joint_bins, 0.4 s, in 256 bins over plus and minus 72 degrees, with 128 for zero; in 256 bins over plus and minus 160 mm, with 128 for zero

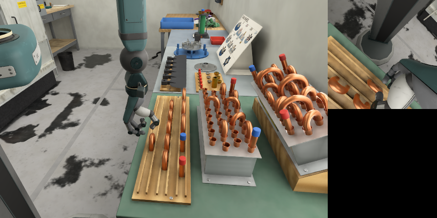R joints 11 53 129 -2 -157, 396 -90 48, 51 -33 -80, -67 44 -60, 14, tips 17 27 106, 17 67 108, 7 44 74. Torso joints 847. Base. Camera 194 -584 468, 39 75 -53, 89 -46 -1

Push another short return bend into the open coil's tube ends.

127 129 128 127 128 37 128 128 128 128 128 128 128 128 128 128 128 128 128
